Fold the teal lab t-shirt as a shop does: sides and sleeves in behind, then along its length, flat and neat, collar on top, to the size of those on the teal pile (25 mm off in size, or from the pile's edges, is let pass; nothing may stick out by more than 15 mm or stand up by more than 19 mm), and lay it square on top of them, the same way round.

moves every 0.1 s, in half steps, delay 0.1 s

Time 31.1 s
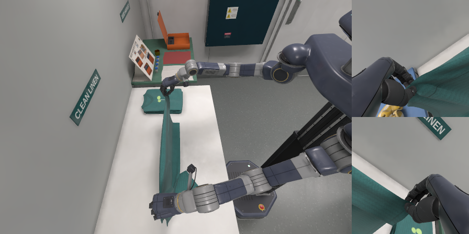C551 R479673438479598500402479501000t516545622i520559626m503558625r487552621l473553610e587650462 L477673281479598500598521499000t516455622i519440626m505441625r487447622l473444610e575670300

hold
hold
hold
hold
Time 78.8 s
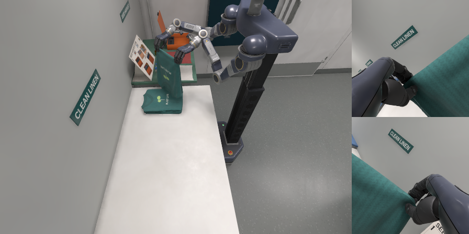C551 R463656546464586465438450440002t515544621i520562625m503561626r487555622l472556610e566655596 L498656504458586472572550548001t519455621i521438626m504440625r488445622l473444609e573672477

R499498496500504500500e486530468 L493498490500502500500
R494496492500506500500e489514483 L485498484502506499500
R493496490503508500500 L480500480502508499500
R492496489503510500500 L477500480500508500500
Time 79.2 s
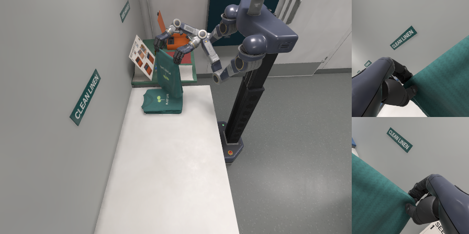C551 R463656545464587466436450441002t515544621i520562625m503561626r487555622l472556610e563662588 L496656502458587473573550547001t519455621i521438626m504440625r488445622l473444609e572672476

R490498490500510500500i500482493 L476498478500510500500
R490498490500510500500 L472496476502512499500
R489498488502512499500 L469498476502512499500
R486496488502512499500 L468500474500512500500
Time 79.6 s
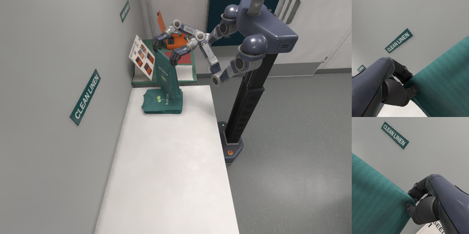C551 R460656544462587469432451446002t515544621i521562625m503561626r487555622l472556610e562662588 L490656498457587477577549541001t519455621i521438626m504440625r488445622l473444609e571674473

R485496487502512499500 L466498475500512500500
R483496488502514499500 L462498473502512499500
R483498488500514500500 L461498475502512499500
R482498486500514500500 L459498476503514500500
